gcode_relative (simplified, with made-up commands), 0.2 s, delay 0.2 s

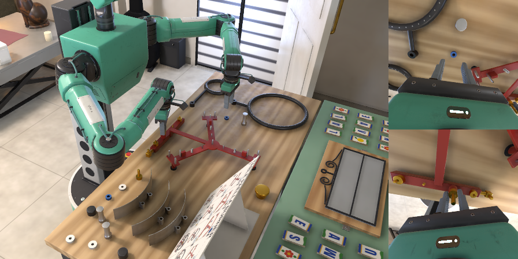R 379 -87 64, 0 -2 -100, 39 -92 1, 22. L 549 209 90, 0 0 -100, 1 -100 0, 42. Base. Camera 1037 -1076 1006, -36 70 -62, 88 48 3

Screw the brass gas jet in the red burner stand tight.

T1 G91 G1 X-0.2 Y0.4 Z-0.2 A0.2 B0.0 C-22.5 S13.7
